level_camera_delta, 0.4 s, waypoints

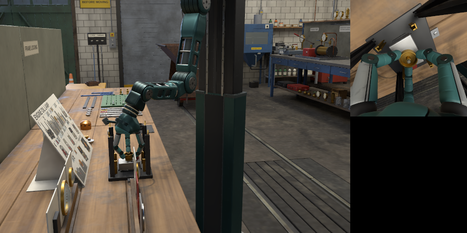R -180 442 1256, -2 99 11, 76 -6 65, 33, tips 0 -26 151, 22 13 151, -21 12 151. Base. Camera 517, 0 23 97, 100 1 0

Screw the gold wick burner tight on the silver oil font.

R501503500500500500485t500515493i479486488m521489488 B500500500
